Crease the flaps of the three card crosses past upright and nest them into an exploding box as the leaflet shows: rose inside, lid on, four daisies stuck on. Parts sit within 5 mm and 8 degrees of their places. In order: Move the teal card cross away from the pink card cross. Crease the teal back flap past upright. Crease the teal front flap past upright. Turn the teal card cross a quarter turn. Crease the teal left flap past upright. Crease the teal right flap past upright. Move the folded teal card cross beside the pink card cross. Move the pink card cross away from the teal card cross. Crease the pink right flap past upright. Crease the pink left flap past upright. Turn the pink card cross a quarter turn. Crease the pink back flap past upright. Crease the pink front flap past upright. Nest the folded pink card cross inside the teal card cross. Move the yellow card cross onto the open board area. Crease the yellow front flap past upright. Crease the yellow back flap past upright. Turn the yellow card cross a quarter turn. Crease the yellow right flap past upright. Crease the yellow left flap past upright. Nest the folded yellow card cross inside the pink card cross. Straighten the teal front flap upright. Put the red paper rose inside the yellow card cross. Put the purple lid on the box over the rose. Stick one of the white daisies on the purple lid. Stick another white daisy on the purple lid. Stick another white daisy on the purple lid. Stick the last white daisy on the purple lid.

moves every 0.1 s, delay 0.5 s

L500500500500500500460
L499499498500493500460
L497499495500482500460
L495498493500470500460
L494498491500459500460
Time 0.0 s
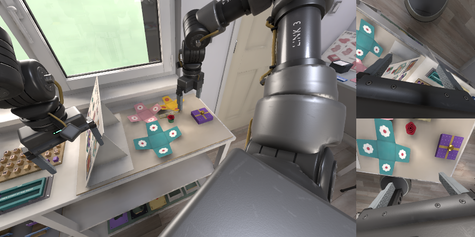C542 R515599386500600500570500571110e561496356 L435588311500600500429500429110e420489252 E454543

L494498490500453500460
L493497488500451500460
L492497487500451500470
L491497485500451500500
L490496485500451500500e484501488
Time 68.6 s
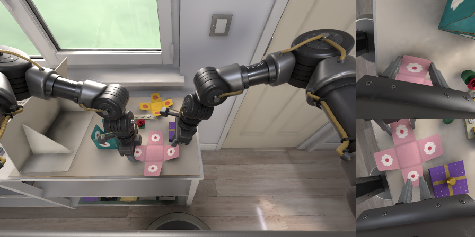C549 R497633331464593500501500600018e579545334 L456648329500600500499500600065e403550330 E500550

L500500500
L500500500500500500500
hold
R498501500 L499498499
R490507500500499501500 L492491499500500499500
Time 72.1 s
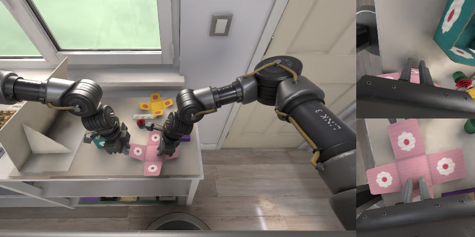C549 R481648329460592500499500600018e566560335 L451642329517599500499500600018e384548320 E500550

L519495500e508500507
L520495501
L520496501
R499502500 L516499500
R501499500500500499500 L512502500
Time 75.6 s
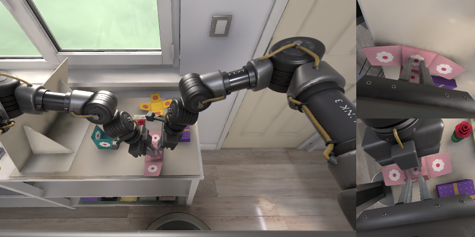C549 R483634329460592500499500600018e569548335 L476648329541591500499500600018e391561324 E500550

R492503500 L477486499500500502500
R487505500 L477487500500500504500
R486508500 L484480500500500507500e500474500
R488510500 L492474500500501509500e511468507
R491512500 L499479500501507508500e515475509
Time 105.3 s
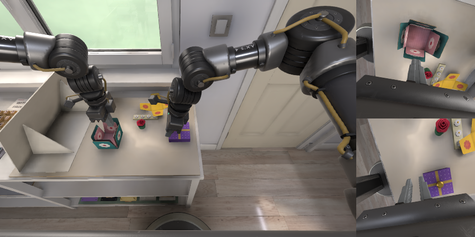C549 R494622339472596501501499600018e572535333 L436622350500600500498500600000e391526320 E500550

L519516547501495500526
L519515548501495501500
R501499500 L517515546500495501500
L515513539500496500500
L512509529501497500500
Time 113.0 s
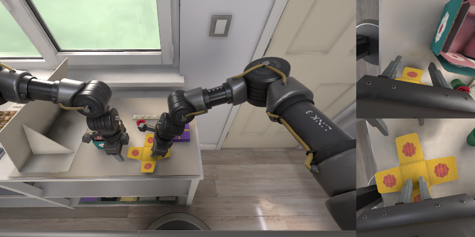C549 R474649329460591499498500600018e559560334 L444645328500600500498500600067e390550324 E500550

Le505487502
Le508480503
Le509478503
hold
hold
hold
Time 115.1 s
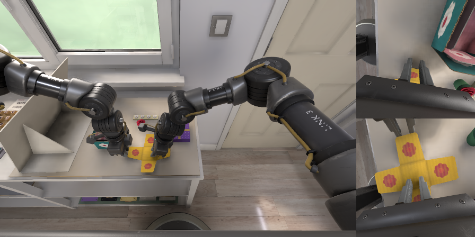C549 R475649329460591499498500600018e559560334 L447647329500600500499500600018e396543327 E500550

L519496501500500482500
L517496501500500488500e490507493
L516494501e502499502
L517494501e510497508
L518496500e514498510
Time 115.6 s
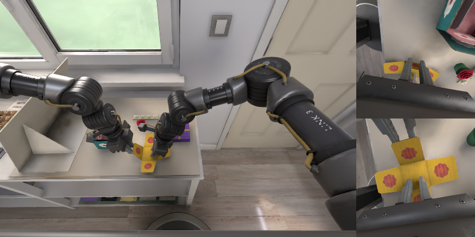C549 R475649329460591499498500600018e559560334 L456639329524597501499500600018e385544321 E500550

R500502500 L515499500
R502499501500500499500 L511501501
R510491501500501493500 L509505501
R520483501500501488500 L508508500
R527482500500500491500e505473501 L507511499
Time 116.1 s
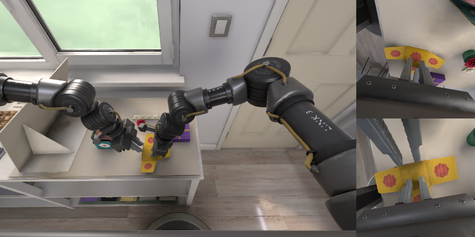C549 R475649329460591499498500600018e559560334 L465637329540591500499500600018e381547319 E500550

R532487500e520480501 L506514499
R538492501e533489501 L501518500
R540496501 L496521500
R529509500 L494517500
R515522500 L496512500
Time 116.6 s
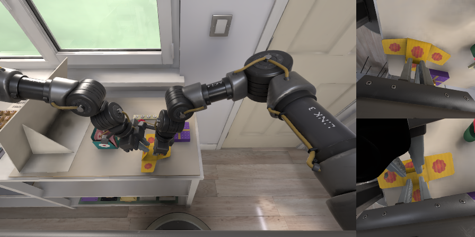C549 R479645329468595500499500600018e557554334 L471638329540591500499500600018e387548322 E500550

R503521499
R499510500
R495503500
R492500500
R491494500
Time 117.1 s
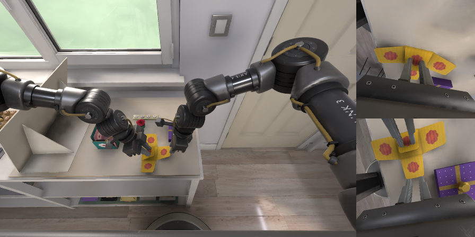C549 R496642329470595500498500600018e572550334 L471647329540592500499500600018e388555323 E500550

R492488500
R489484500500500502500
R486483500500500504500
R483485500500500506500e499492500
R481488500500500506500e496495500
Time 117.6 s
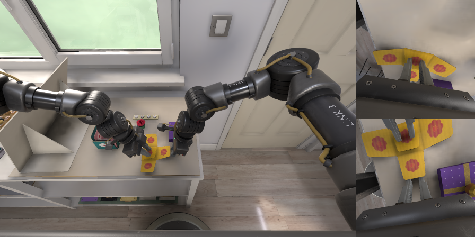C549 R495648329471596499498500600018e571554335 L471648329541591500499500600018e388556323 E500550

R480492500500500505500
R481495500500500505500
R483495500
R485494500
R486494499
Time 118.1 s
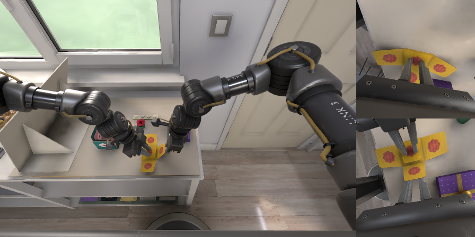C549 R489640329465594500498500600017e569550335 L471648329541591500499500600018e388556323 E500550

R487494499
R493496500
R498498501 L499501500
L495498500
L490494500
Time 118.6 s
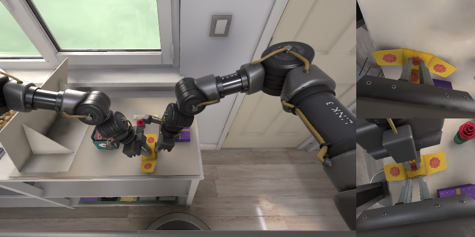C549 R480637329460592500498500600018e565551335 L471648329540591500499500600018e388556323 E500550

R499500500 L485489499
R498501500 L482487499
R493503499 L480488499500500502500
R489504499 L480489499500500505500e494481495
R489507499 L486483500500500506500e500477499
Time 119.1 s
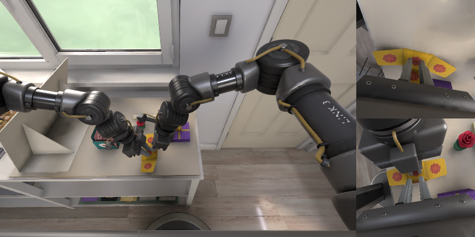C549 R477635329460592500498500600018e562550334 L469647329540591500499500600018e386555321 E500550

R490508500 L493478500500500505500e505476501
R493511500 L498484500500500503500e505486501
R494514500
R500519500
R505520500 L500500500500501501500
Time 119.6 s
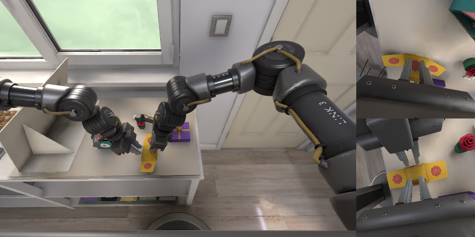C549 R474636329460592500498500600018e560551334 L461642329538593500499500600018e381549318 E500550

R506517500 L500499500501507502500
R503511500500500501500 L500498499502514502500
R501506499 L500497499503517503500
L499497500503517503500
L499498500503518503500
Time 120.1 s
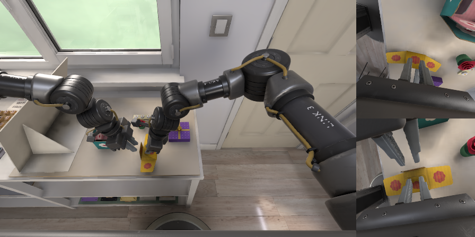C549 R471643329460592500498500600018e556556334 L459635329533594501499500600018e381543318 E500550

L499498499503518503500
L499498499503517503500
L498498500503517503500e509491504
L499498500503518503500
L499497500502518503500
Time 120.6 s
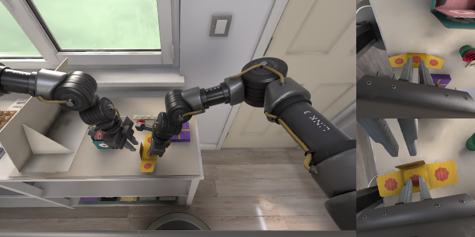C549 R472648329459591500498500600017e557560334 L459634329529596497522496598018e384541320 E500550

L499497500502517503500
R501501500e498496500 L499498500503517503500
R505497500 L499498500503517503500
R510493500 L499498500503517503500
R515489500 L500498500503517503500
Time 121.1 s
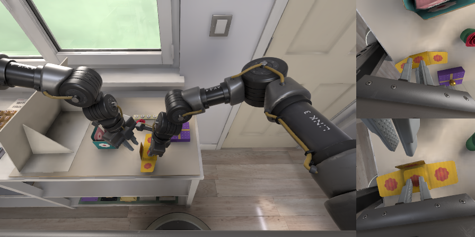C549 R472648329459591500498500600017e557560334 L458633328521597494555493583018e390536322 E500550

R519487500 L500497500503518504500
R521488500500500499500 L500497500503518504500
R520489501500500498500 L501497500503517503500e512490503
R514483500500500495500 L500498500503517503500
R507478500500500492500 L500498500503516503500
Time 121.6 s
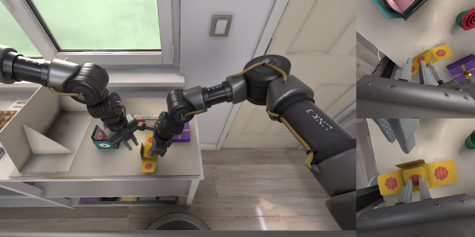C549 R475646329459591500498500600018e561557334 L457632328514599493579493561018e395534324 E500550

R501483500500500494500 L500499500502511502500
hold
hold
hold
R501500500
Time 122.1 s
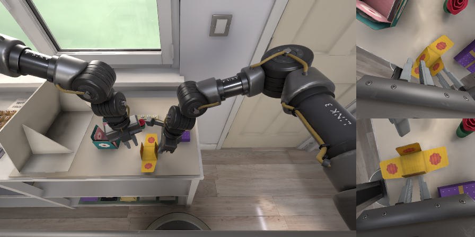C549 R484639329462593500498500600018e566551335 L457631328507600495593495536018e400530326 E500550

hold
R505502499 L502498500501504500500
R516505500500500499500 L507496500502511502500
R529509500500501498500e520501500 L513496500502516503500
R538512500500501498500e527502499 L516497501502517503500
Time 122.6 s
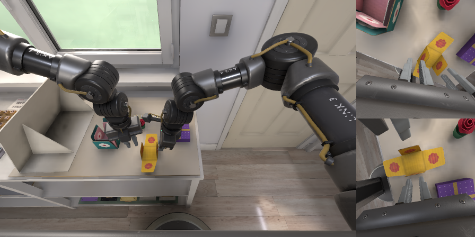C549 R484635329467594500499500600018e564547334 L457630328505600496596496527018e402529326 E500550

R538512500500501498500e531503499 L512499501502513502500
R531510499 L505500500
R519506499500500499500 L501500500501502500500
R508505499
R502501500 L499499500500500500500
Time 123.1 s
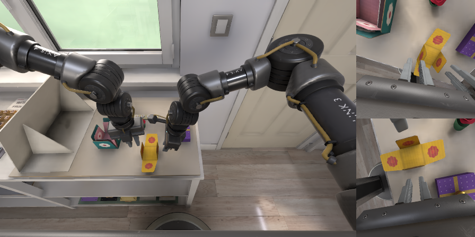C549 R491637329469595500499500600018e569547334 L460629328502600498599498513018e407527328 E500550

hold
L500500500
L501505500500500500512
L502513500500501500500
L501518500
